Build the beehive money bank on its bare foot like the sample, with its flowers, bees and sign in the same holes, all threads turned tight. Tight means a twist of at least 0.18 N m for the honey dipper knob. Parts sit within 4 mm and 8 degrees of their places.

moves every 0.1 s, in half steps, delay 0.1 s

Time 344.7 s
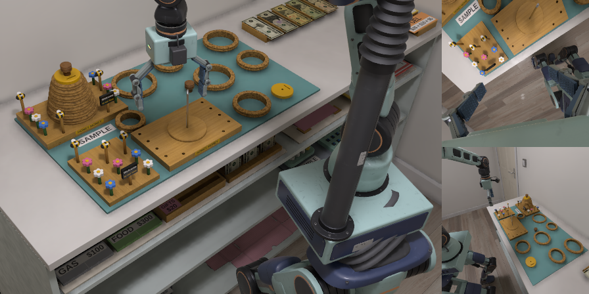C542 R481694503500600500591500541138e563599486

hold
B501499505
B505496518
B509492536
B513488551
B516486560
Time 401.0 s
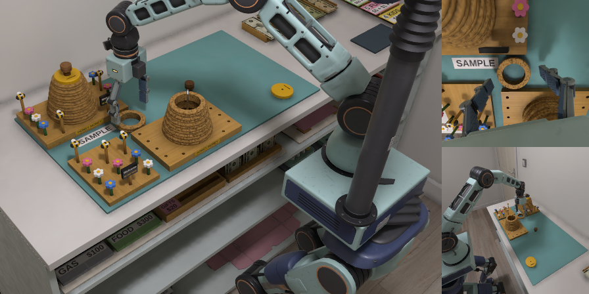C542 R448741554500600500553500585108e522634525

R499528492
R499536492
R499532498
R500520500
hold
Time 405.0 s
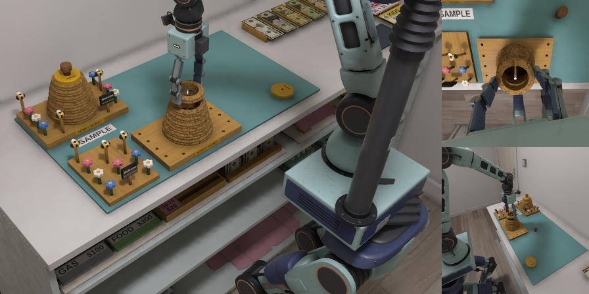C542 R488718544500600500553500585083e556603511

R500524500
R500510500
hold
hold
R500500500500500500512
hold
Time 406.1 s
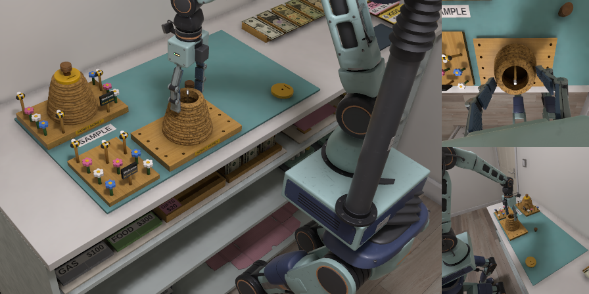C542 R488720544500600500553500585096e556603512

R503430503
R513418510500500500496
R540454529
R565500551
R575530560
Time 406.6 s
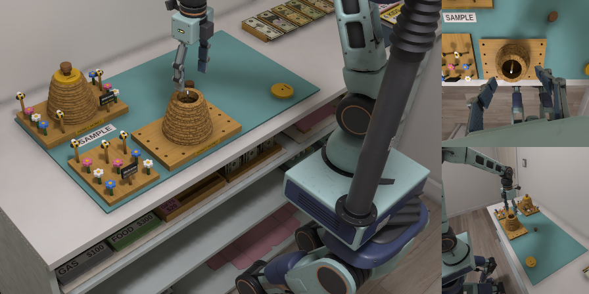C542 R494706548500600501553500585092e565600509

R576540557
R579544558
R579544558
R579544560
R576544557
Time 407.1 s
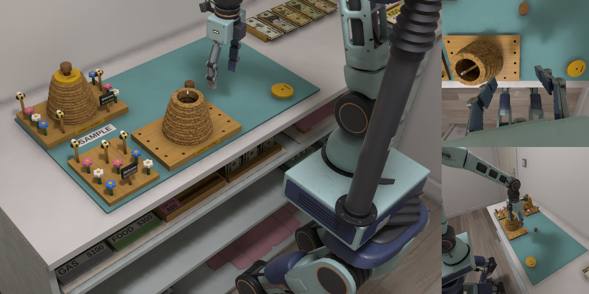C542 R515717565500600500553500585092e568600513

R577544559
R574542558
R579542558
R579544558
R576542557
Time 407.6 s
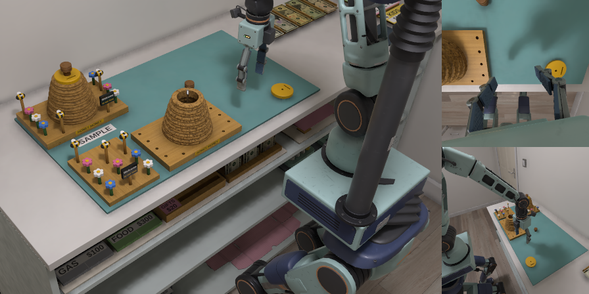C542 R536729581500600500553500585092e570603524

R577542559
R576542557
R573542556
R558532545
R538520529
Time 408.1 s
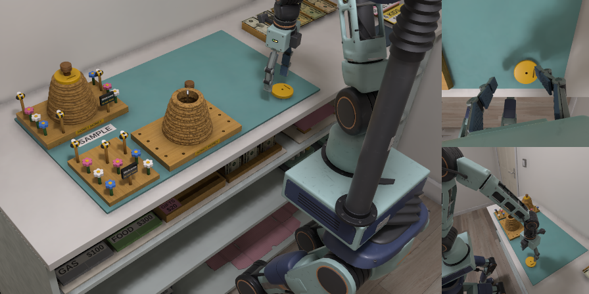C542 R556741596500600499553501585092e573609537

R519510514
hold
hold
hold
hold
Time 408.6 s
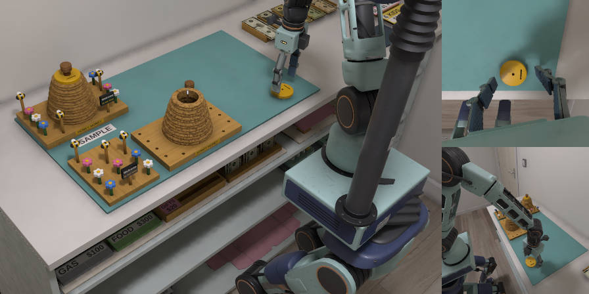C542 R560742599500600500553500585092e573610539

R498510494
R498520490
R499528492
R498526496
R498516501
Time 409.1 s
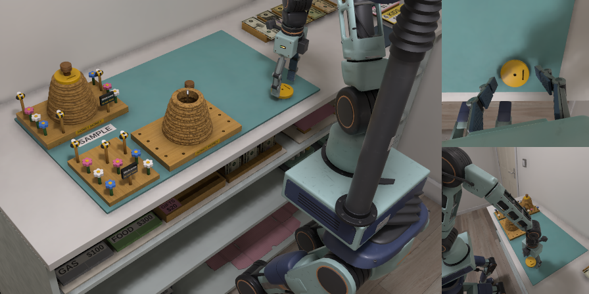C542 R559747597500600500553500585092e572611541

R500506500
hold
R500500500500500500466
hold
hold
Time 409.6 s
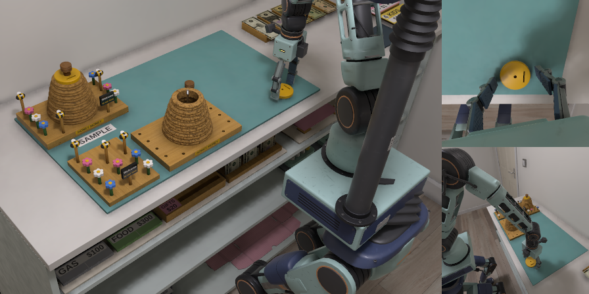C542 R559748597500600500553500585086e572612542

hold
hold
hold
hold
hold
R500478500
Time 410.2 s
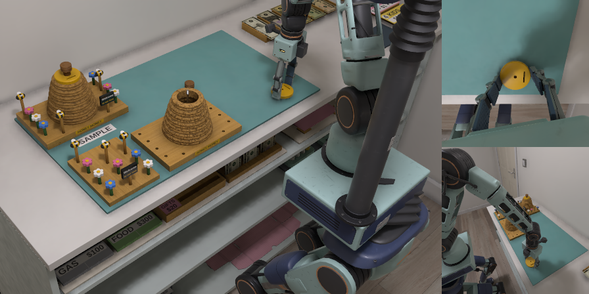C542 R559748597500600500553500585068e572612542

R497456499500502500500
R487446490500510500500
R473450483500518500500
R458458472500526500500
R449468465498534501500
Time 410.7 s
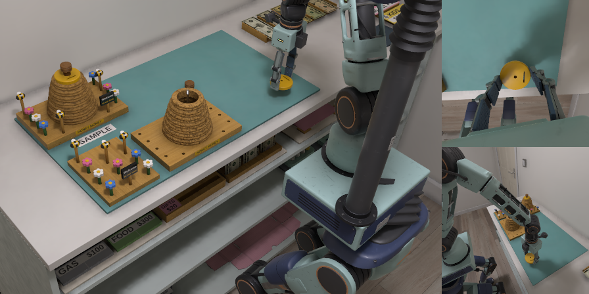C542 R555737595500600501561500579068e572606532

R445474462498536501500
R444474460500538500500
R445474462500538500500
R445474462498538501500
R443476463498536501500
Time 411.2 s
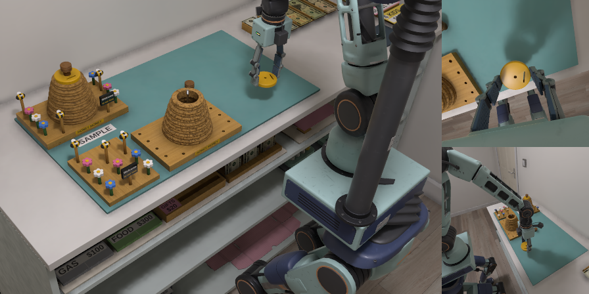C542 R540729584500600501585500553068e568603522

R443476463500536500500
R443474463500538500500
R446474464498538501500
R445474462498536501500
R445474462501536502500
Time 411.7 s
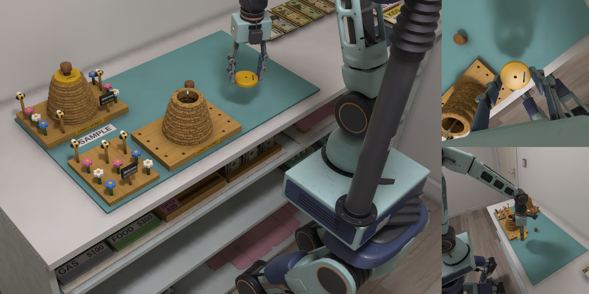C542 R525722574500600500598500520068e565601515

R445474462501536502500
R445474462498538501500
R443474463498538501500
R446474464498536501500
R445474462500538500500
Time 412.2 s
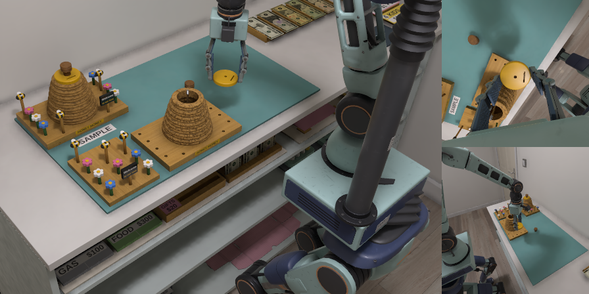C542 R510715564500600500599500485068e563600509

R446476464500538500500
R446476464500536500500
R448476463499534503500
R457480470499528503500
R473486481500520500500
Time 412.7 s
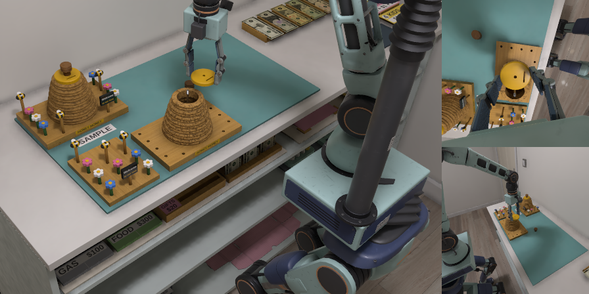C542 R496708554500600500589500454068e559601506

R486494493
hold
R500500500499500503500
hold
R500500500500500500500
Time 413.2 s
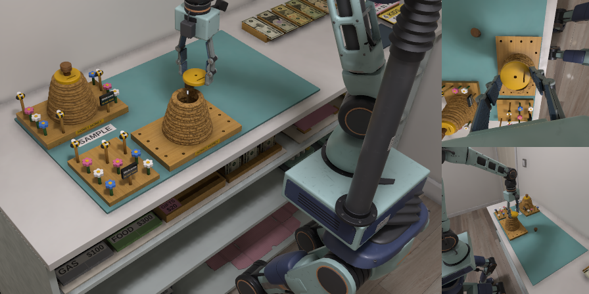C542 R493707552500600500585500448068e559601506

R499500498
R494500490
R489500479
R481500469
R479502465
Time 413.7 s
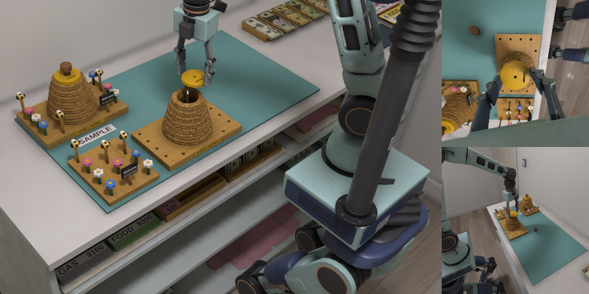C542 R492707549500600500585500448068e558601505

R484504472
R491508484
R495506493
R499502498
hold
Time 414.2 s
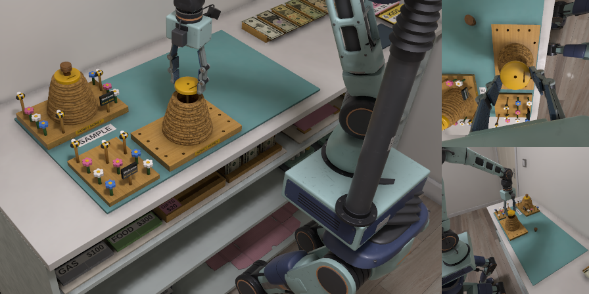C542 R488709544500600500585500448068e557601504

hold
hold
R500504500
R500508500
R500512500
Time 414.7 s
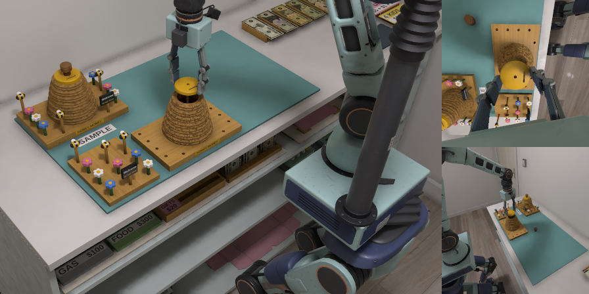C542 R488709544500600500585500448068e557601504

R500510500
R500510500
R500510500
R500510500
R500510500
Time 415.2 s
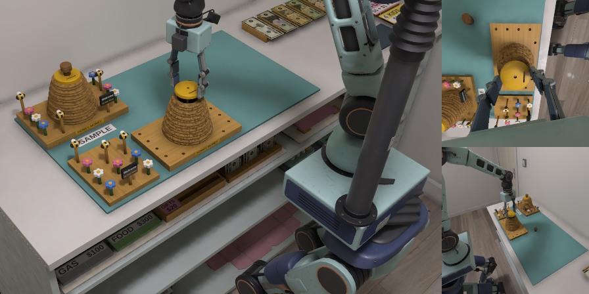C542 R488712544500600500585500448068e556602505

R500510500
R500510500
R500510500
R500510500
R500510500
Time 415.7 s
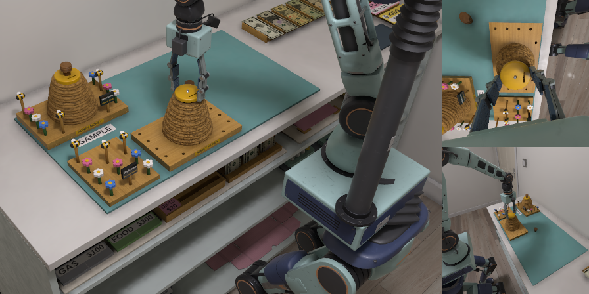C542 R488715544500600500585500448068e555602505

R500508500
hold
R500502500
hold
hold
R500500500500500500511
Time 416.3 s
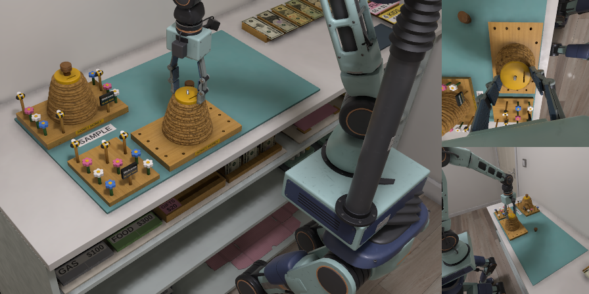C542 R488716544500600500585500448068e554603505

hold
hold
hold
R500496500
R500480500
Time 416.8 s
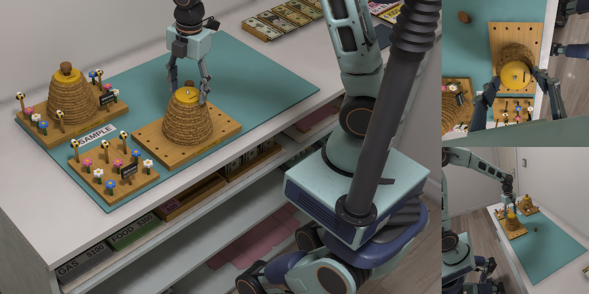C542 R488716544500600500585500448079e554603505

R499462503500500500469
R499456509500492500500
R500462515500484500500
R499480518500474500500
R501500517500468500500
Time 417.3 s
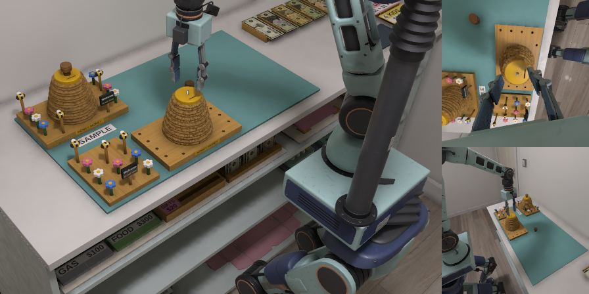C542 R488707546500600500591500458048e557601505

R500512522500464500500
R500514522500464500500
R501512523500464500500
R499512524500462500500
R499514524500462500500
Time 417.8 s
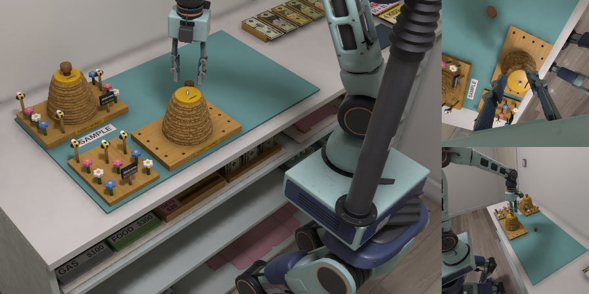C542 R488710552500600500600500491048e555603509

R499514524500464500500
R501512523502464499500
R501512523502464499500
R499514522500464500500
R499514524500464500500
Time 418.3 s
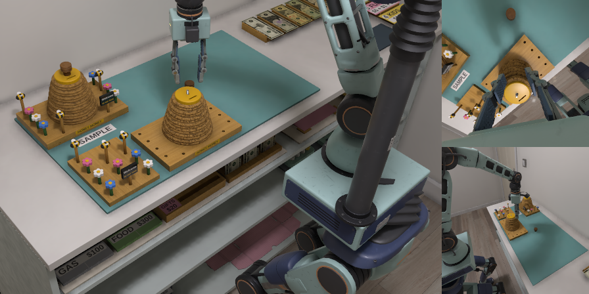C542 R488714559500600500597500526048e553605514

R499514524500464500500
R499512524500464500500
R499512524501464502500
R501514523501464502500
R501514523500462500500
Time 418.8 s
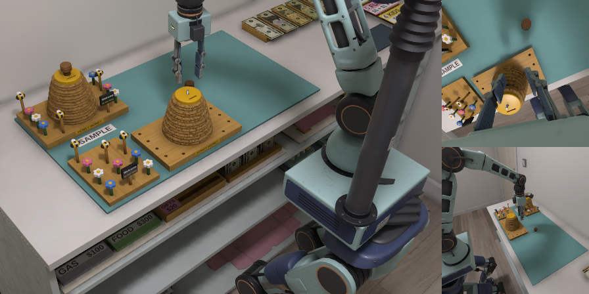C542 R488718565500600500582500557048e551607519

R499512524500464500500
R499512524500464500500
R501512523500464500500
R501514523500464500500
R499514524500464500500
